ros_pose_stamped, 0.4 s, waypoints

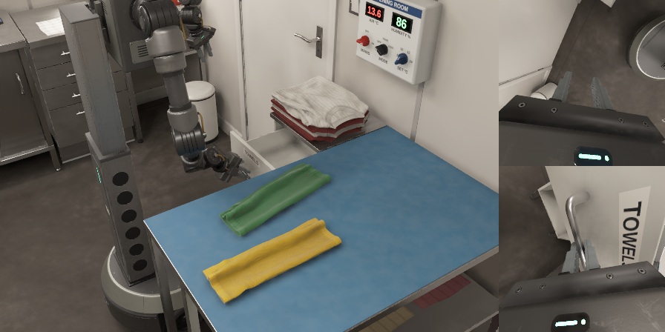R 354 -198 701, 77 3 -64, 64 3 77, 12. L 454 341 980, 26 0 -97, -91 -34 -24, 38. Base. Camera -402 -1751 1959, 36 73 -58, 88 -47 -4
right_pose: {position: {x: 0.3537, y: -0.1984, z: 0.7007}, orientation: {x: 0.627, y: 0.654, z: 0.304, w: 0.294}}
right_gripper: {position: 0.0117}
left_pose: {position: {x: 0.4540, y: 0.3405, z: 0.9797}, orientation: {x: -0.812, y: 0.569, z: -0.109, w: 0.074}}
left_gripper: {position: 0.0381}
base: {forward: 0.0000, left: 0.0000, turn_left: 0.000}

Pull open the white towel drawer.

right_pose: {position: {x: 0.3417, y: -0.1995, z: 0.7007}, orientation: {x: 0.628, y: 0.654, z: 0.305, w: 0.293}}
right_gripper: {position: 0.0003}
left_pose: {position: {x: 0.4538, y: 0.3403, z: 0.9799}, orientation: {x: -0.812, y: 0.569, z: -0.109, w: 0.074}}
